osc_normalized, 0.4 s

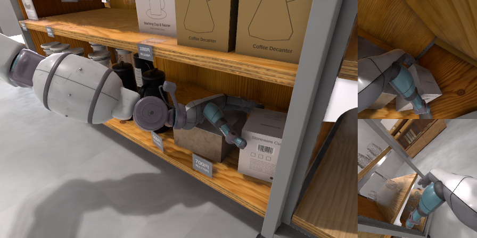R 760 -192 436, 55 76 -35, 77 -62 -14, 119, tips 21 -14 152, 30 130 154, 6 130 155. L 892 282 117, 70 -66 -27, -69 -72 0, 119, tips 21 23 146, 30 -140 148, 6 -140 149. Camera 615 -138 438, 19 83 -53, 97 -25 -6

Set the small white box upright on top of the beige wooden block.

[0.000, 0.003, 0.000, 0.000, 0.000, 0.000, -1.00, 0.000, 0.000, 0.000, 0.000, 0.000, 0.000, 0.000, 0.000, 0.000, 0.025, -0.002, -0.012, 0.000, 0.000, 0.000, -1.00, 0.000, 0.000, 0.000, 0.000, 0.000, 0.000, 0.000, 0.000, 0.000]
